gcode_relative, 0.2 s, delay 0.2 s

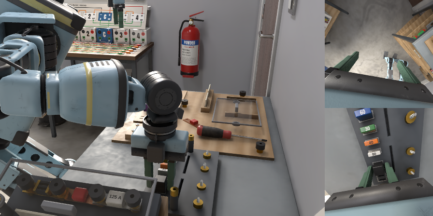R 304 -611 841, 0 0 -100, 85 -52 0, 35. L 418 369 1046, 0 0 -100, 0 -100 0, 110. Base. Camera 128 -1147 1255, 29 87 -39, 95 -32 0

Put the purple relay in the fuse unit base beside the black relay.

T1 G91 G1 X0.1 Y-0.1 Z14.1
